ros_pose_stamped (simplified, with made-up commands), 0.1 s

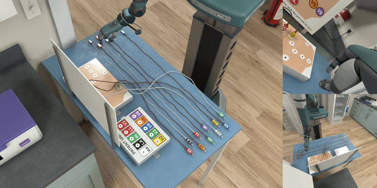R 497 -294 143, 17 -27 -95, 87 -41 27, 11, tips 15 28 125, 15 65 125, 7 43 74. Base. Camera 1148 493 1199, -42 -36 -83, -66 76 1
pose: {position: {x: 0.4968, y: -0.2935, z: 0.1430}, orientation: {x: 0.840, y: 0.519, z: 0.004, w: 0.161}}
gripper: {position: 0.0109}
thumb: {thumb_x: 0.0152, thumb_y: 0.0283, thumb_z: 0.1245}
index: {index_x: 0.0152, index_y: 0.0654, index_z: 0.1251}
middle: {middle_x: 0.0066, middle_y: 0.0430, middle_z: 0.0741}
base: {forward: 0.0000, left: 0.0000, turn_left: 0.000}

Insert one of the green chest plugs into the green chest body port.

pose: {position: {x: 0.4587, y: -0.3115, z: 0.1299}, orientation: {x: 0.778, y: 0.584, z: -0.100, w: 0.209}}
gripper: {position: 0.0111}
thumb: {thumb_x: 0.0151, thumb_y: 0.0281, thumb_z: 0.1245}
index: {index_x: 0.0151, index_y: 0.0652, index_z: 0.1250}
middle: {middle_x: 0.0065, middle_y: 0.0434, middle_z: 0.0736}
